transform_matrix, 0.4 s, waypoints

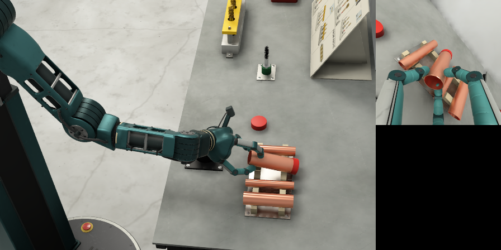R 607 278 76, 67 45 -59, 64 -76 14, 36, tips 0 -30 151, 19 11 150, -24 14 152. Base. Camera 1096 -691 1308, -41 57 -71, 86 51 -8
matrix: 0.385 0.638 0.667 0.607 0.470 -0.757 0.453 0.278 0.794 0.139 -0.592 0.076; gripper: 0.036; thumb: 0.000 -0.030 0.151; index: 0.019 0.011 0.150; middle: -0.024 0.014 0.152
base: 0.000 0.000 0.000

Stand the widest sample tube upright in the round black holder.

matrix: 0.384 0.639 0.667 0.614 0.470 -0.757 0.454 0.278 0.795 0.139 -0.591 0.089; gripper: 0.021; thumb: 0.000 -0.013 0.145; index: 0.008 0.005 0.145; middle: -0.004 -0.001 0.141
